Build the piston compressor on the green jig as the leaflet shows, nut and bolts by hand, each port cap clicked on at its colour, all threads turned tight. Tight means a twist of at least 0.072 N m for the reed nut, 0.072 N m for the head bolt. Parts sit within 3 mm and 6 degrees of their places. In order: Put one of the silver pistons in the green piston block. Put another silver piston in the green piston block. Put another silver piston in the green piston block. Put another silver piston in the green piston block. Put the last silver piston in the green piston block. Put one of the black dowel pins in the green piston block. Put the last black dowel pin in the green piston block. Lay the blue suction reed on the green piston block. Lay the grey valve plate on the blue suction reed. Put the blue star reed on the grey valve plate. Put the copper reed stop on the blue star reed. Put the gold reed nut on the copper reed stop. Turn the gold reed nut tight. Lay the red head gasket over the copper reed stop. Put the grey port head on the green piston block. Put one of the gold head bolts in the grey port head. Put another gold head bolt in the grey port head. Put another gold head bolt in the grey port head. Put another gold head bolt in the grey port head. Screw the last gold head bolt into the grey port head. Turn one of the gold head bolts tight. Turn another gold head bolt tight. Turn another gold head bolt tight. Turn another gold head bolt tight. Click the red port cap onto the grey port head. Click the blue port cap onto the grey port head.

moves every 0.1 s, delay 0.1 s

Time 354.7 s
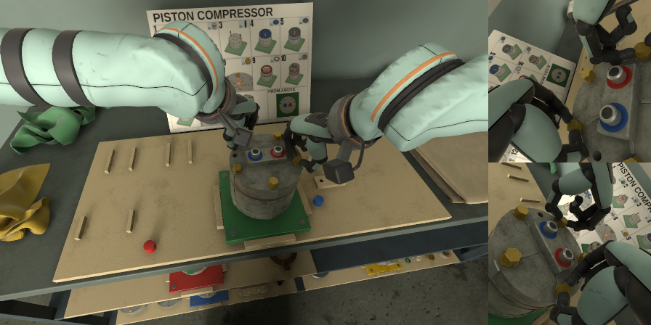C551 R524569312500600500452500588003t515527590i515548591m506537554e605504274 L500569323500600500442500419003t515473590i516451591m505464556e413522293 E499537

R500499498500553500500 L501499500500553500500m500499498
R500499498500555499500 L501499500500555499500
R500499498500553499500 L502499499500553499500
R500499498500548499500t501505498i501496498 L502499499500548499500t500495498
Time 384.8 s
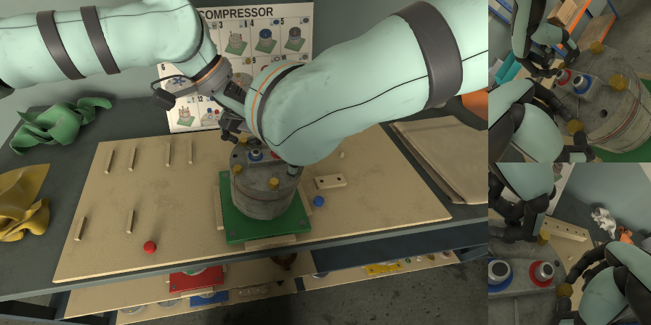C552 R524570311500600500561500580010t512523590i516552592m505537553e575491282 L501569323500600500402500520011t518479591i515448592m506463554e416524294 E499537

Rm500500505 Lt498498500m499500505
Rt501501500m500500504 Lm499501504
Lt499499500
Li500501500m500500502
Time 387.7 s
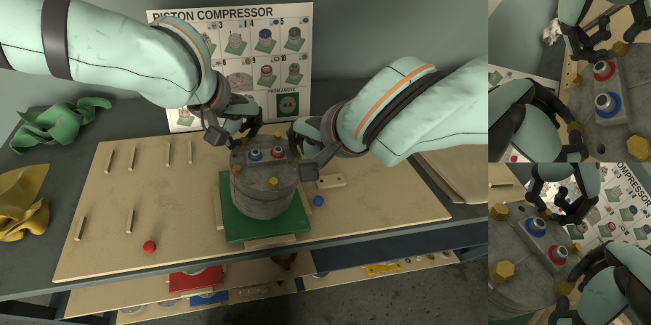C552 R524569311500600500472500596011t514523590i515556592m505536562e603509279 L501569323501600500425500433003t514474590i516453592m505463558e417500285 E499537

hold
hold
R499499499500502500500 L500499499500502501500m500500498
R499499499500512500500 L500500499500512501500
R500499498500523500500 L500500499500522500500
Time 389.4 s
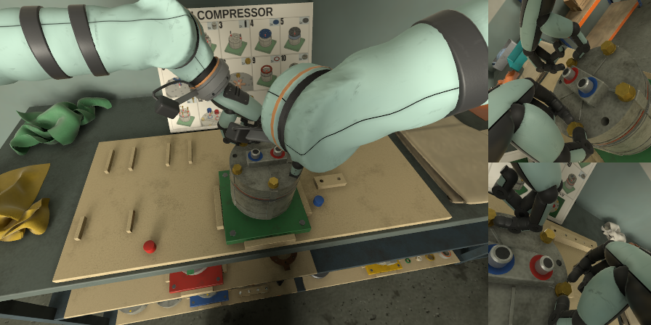C552 R524570311500600500547500588011t514523590i515556592m505536562e580494283 L501569323500600500400500503005t519475591i515452593m505462552e413521293 E499537

Lt500503500i500497500
Lt499505500i499493500m500500502
R500498499 Lt497503500i499493499m500501505
Lt496500500i499496499
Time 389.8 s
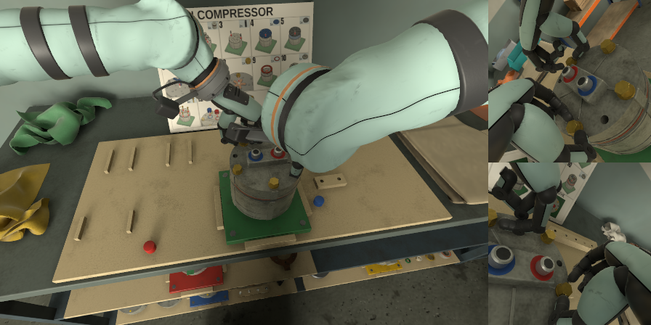C552 R524569311500600500547500588011t514523590i515556592m505536562e580494283 L501569323500600500400500503012t519479591i515446593m505462553e414521293 E499537

Lt497498500m500500505
Lt498498500m500500505
Lm500500505
hold
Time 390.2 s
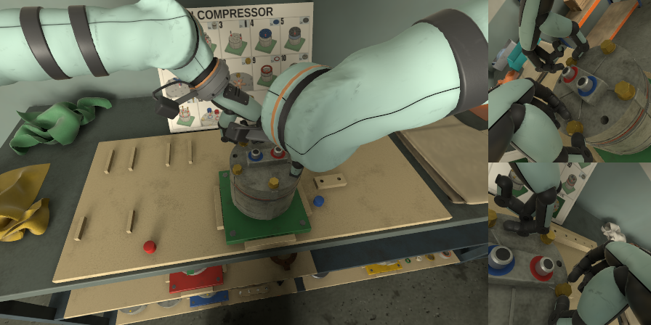C552 R524569311500600500547500588011t514523590i515556592m505536562e580494283 L501569323500600500400500503012t515478591i514444592m505463561e413521293 E499537

hold
R500499499500487500500 L495489496500498500500
R500499499500477500500t501503500i500497500 L487480493500495500500
R501498499500484501500t501505500i500495500 L474480486500490501500e474482481
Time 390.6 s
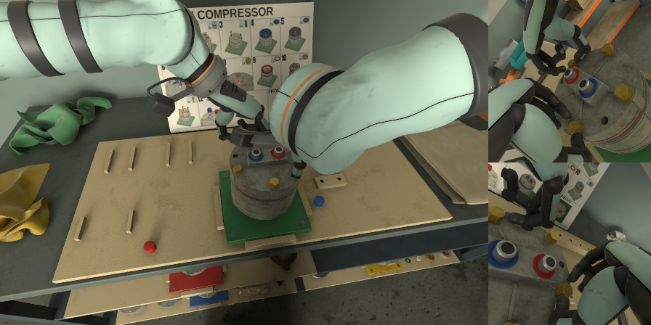C552 R524569311501600500531500595010t514523590i515555592m505536562e586498283 L498565322500600500400500500012t515477591i514444592m505463562e410518290 E499537

L461483480500485501500e463480470
R499499498501499500500t500498500i501495500 L454484478500483500500e460483464
R499499499i501495500 L453485478500483500500
Ri501495500 L454485479499483500500
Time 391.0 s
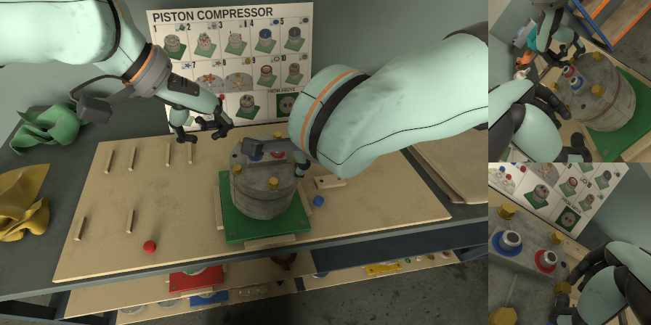C551 R524570311500600501526499597006t515525591i515550592m505536562e588499283 L482560314500600501402501478012t515477591i514444592m505463562e397512279 E499537

Rt500502499i500497498 L458486480499484500500
Rt501510496i502492494m500500498 L466488483499487501500
R500499498500501500500t502517492i503487490m500500497 L475491487499491501500
R500498498500506500500t502517491i503485489 L487495493499495501500
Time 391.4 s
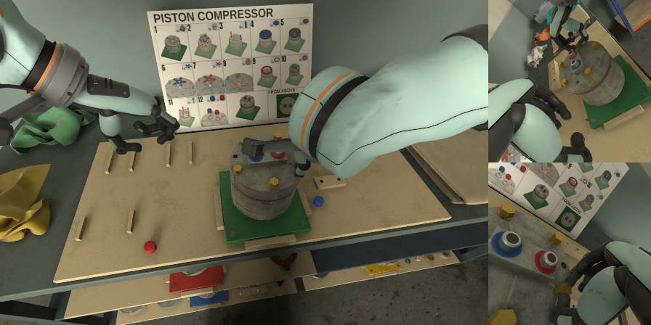C551 R525570311500600500526500596003t515526590i517548591m505536561e588499283 L465555307501600500409501458011t515477591i514444592m505463562e382510261 E499537

R500498499500512500500t502517491i503483489m500500497
R501498499500515500500t502517491 L500498499
R501498498500515500500m500500497
R500499498500514500500t503518490i504483488
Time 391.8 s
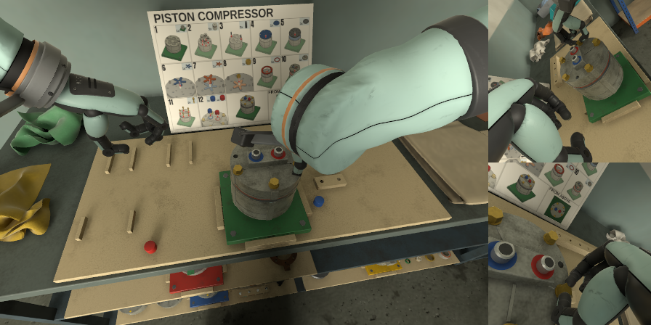C551 R525570311500600500545500589003t513527590i515548592m505536557e582495283 L463554306500600500411500455011t515477591i514444592m505463562e380510257 E499537

R500499498500513500500
R501499498500513500500m500500498
R501499498500512500500
R500499498500507500500
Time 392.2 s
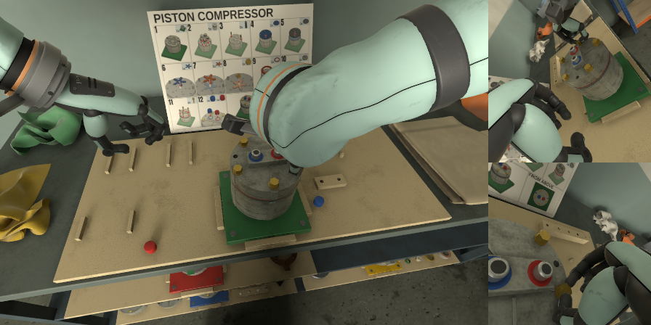C551 R525570311500600500562500579003t512527590i515548592m505536555e576491283 L463554306500600500411500455011t515477591i514444592m505463562e381510257 E499537

Rt504514493i503486491m500500499
Rt502505498i501495497m500501500
Rt500499500i500501500m500500501
Rt500498500
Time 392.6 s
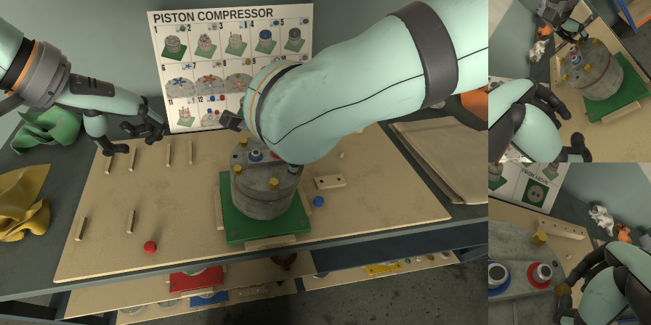C551 R524570311500600500563500578003t512527590i515548592m505537554e575491283 L463554306500600500411500455011t515477591i514444592m505463562e380510257 E499537

Rt500497500i499502500
R501499499t500497500i499502500
Rt500495500i499507500m500500501
Rt501498500m500500504
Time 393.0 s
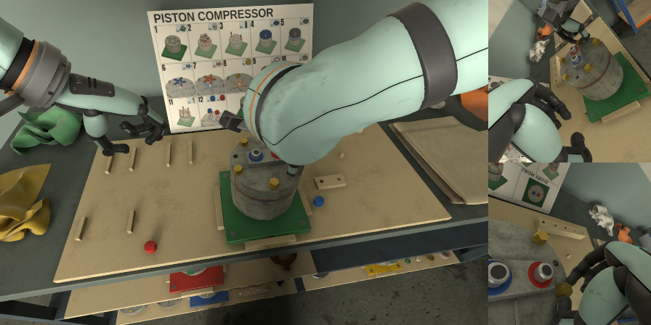C551 R524570311500600500563500578008t512523590i515551592m505536555e575491283 L463554306500600500411500455011t515477591i514444592m505463562e381510258 E499537

Rt502500500i500504499m500500505
Rm500500505
Rt502501500
Rm500500502
